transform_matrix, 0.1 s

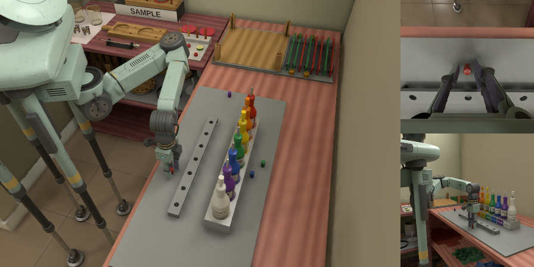R 481 -190 36, 0 0 -100, 40 92 0, 33. Base. Camera 554 -883 981, 4 67 -74, 99 -10 -4
matrix: -0.917 0.400 -0.004 0.481 0.400 0.917 0.000 -0.190 0.003 -0.002 -1.000 0.036; gripper: 0.033
base: 0.000 0.000 0.000

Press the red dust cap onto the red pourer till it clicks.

matrix: -0.917 0.399 -0.002 0.481 0.399 0.917 -0.001 -0.190 0.001 -0.002 -1.000 0.036
